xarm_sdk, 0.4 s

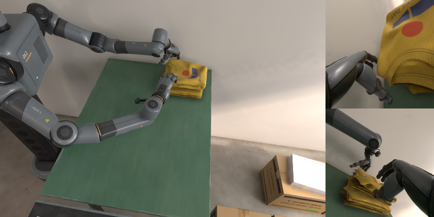R 704 -14 117, 35 66 -66, 30 59 75, 35, tips 17 21 123, 26 72 125, 6 72 124, -15 73 121. L 730 231 74, -20 21 -96, -90 -42 9, 70, tips 16 13 122, 29 -103 124, 6 -44 75, -13 -40 67. Base. Camera 635 -767 858, 4 63 -78, 100 -4 2
right.set_servo_cartesian([704.5, -14.2, 116.8, 131.6, 0.5, 152.2])
right.set_gripper_position(310)
right.move_thumb(16.6, 20.8, 123.5)
right.move_index(25.8, 72.1, 124.9)
right.move_middle(5.6, 72.4, 124.4)
right.move_ring(-14.9, 72.9, 120.6)
left.set_servo_cartesian([730.1, 231.2, 74.4, 174.4, 16.1, -66.5])
left.set_gripper_position(619)
left.move_thumb(16.4, 13.0, 121.8)
left.move_index(28.8, -103.2, 124.5)
left.move_middle(5.6, -43.7, 75.2)
left.move_ring(-13.1, -40.5, 67.1)
base.move(0.0, 0.0, 0.0)

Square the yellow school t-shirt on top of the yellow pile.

right.set_servo_cartesian([704.6, -14.3, 116.7, 131.6, 0.5, 152.3])
right.set_gripper_position(312)
right.move_thumb(16.7, 20.6, 123.5)
right.move_index(25.5, 72.1, 124.9)
right.move_middle(5.6, 72.8, 124.9)
right.move_ring(-15.2, 73.0, 120.6)
left.set_servo_cartesian([728.3, 226.6, 67.0, 174.4, 16.1, -66.4])
left.move_thumb(16.6, 12.4, 122.5)
left.move_index(28.6, -105.2, 124.3)
left.move_middle(5.6, -43.7, 75.1)
left.move_ring(-13.5, -40.3, 67.4)
